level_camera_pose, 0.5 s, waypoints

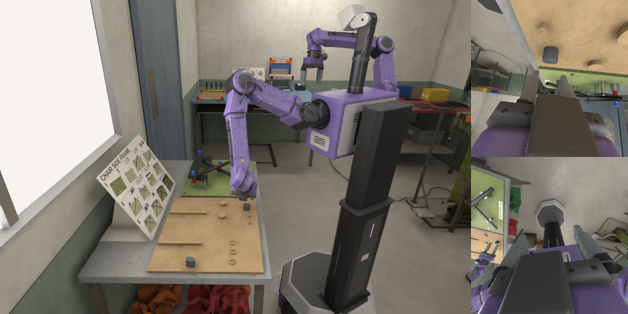R 388 238 1454, 0 100 0, 88 0 47, 94. L 49 628 991, 11 75 65, -98 -1 18, 42. Base. Camera 702, 0 41 91, 100 -1 0
R597559614500600500588500547094 L512657498511575565402499518042 B500500500

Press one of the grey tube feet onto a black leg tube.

R597560614 L513659495508573568401499513042
